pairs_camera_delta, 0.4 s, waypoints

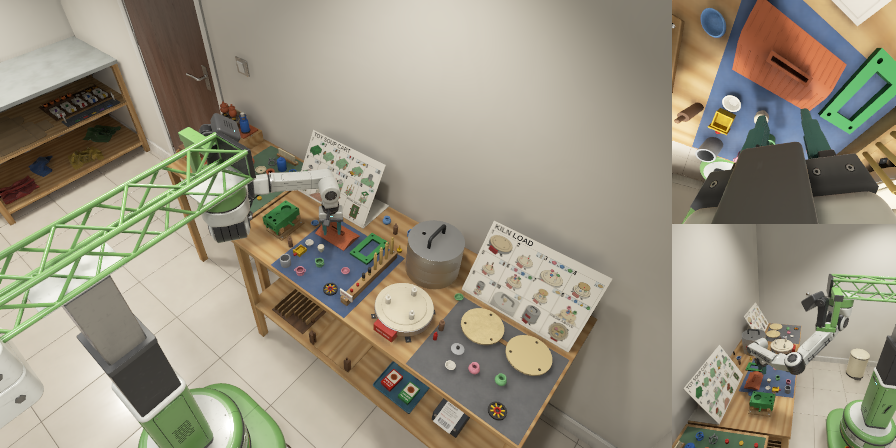R -16 28 1964, 4 71 71, 100 -5 -1, 47. Base. Camera 2305, -4 -71 -71

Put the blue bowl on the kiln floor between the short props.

position x=-77 y=-66 z=+117 rotation rx=-1.2 ry=-19.2 rz=-19.2 | base forward=+0 left=+0 turn_left=+0.0
